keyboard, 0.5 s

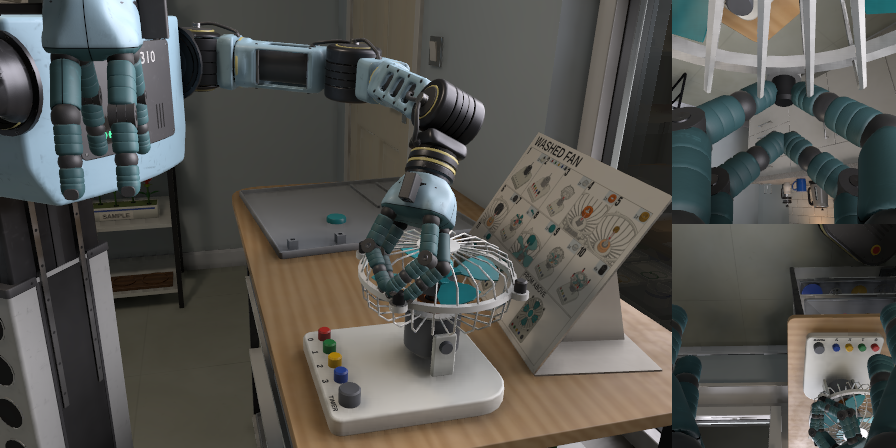R -180 113 457, 0 100 0, -23 0 97, 112, tips 19 -66 131, 19 66 131, -19 66 131, -19 -66 131. L 72 296 602, -30 82 -50, 84 -3 -55, 6, tips 18 11 129, 19 -11 130, -19 -5 130, -19 5 129. Base. Camera 483, 0 34 94, 100 -1 0

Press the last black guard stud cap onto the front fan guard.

L> r1 w1 x6 thumb 0 13 9 index 0 -17 16 middle 0 -15 17 ring 0 15 17
